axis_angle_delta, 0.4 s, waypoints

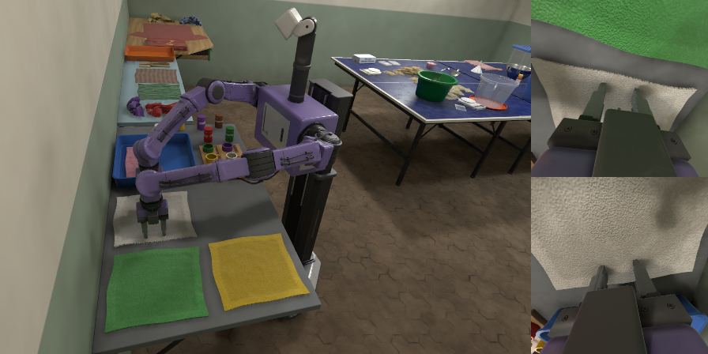R 615 -41 796, 0 0 -100, 99 -17 0, 47. L 649 155 796, 0 0 -100, 98 -17 0, 47. Base. Camera 782 1012 1632, -44 -70 -57, -88 47 11

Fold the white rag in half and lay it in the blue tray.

right position: 0.0 0.0 -0.2; rotation: -0.60 0.78 0.18 0.1
left position: 0.0 0.0 -0.2
base: 0.0 0.0 0.0
